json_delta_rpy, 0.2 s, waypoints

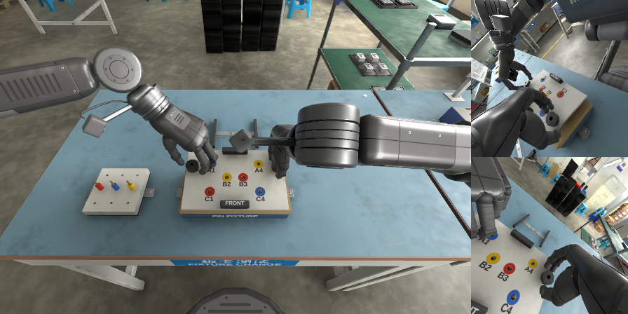R 419 -93 900, 0 0 -100, 100 0 0, 34, tips 13 21 124, 24 69 125, 5 71 125, -10 42 57, -22 42 51. L 420 98 898, 0 0 -100, 31 95 0, 40, tips 15 -19 124, 24 -75 125, 6 -74 125, -10 -40 66, -22 -39 60. Base. Head 0 44. Camera 142 0 1280, 62 0 -79, 0 -100 0

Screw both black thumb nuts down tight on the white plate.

{"right": {"position": {"x": -0.2, "y": -0.5, "z": -0.1}, "rotation": {"roll": 0.0, "pitch": 0.1, "yaw": 0.5}, "grip": 0.42, "thumb": {"thumb_x": 1.5, "thumb_y": -2.1, "thumb_z": 0.0}, "index": {"index_x": 0.0, "index_y": 4.8, "index_z": -0.1}, "middle": {"middle_x": 1.0, "middle_y": 4.0, "middle_z": 0.0}, "ring": {"ring_x": 0.0, "ring_y": -1.0, "ring_z": 4.0}, "little": {"little_x": 0.0, "little_y": -1.0, "little_z": 4.0}}, "left": {"position": {"x": -0.7, "y": -0.3, "z": -0.1}, "rotation": {"roll": -0.1, "pitch": -0.2, "yaw": 0.4}, "thumb": {"thumb_x": 0.2, "thumb_y": -0.4, "thumb_z": 0.1}, "index": {"index_x": 0.0, "index_y": 0.4, "index_z": 0.0}, "middle": {"middle_x": 0.0, "middle_y": 0.4, "middle_z": -0.4}, "little": {"little_x": 0.2, "little_y": 0.0, "little_z": 0.1}}, "base": {"forward": 0.2, "left": -0.7, "turn_left": 0.0}}
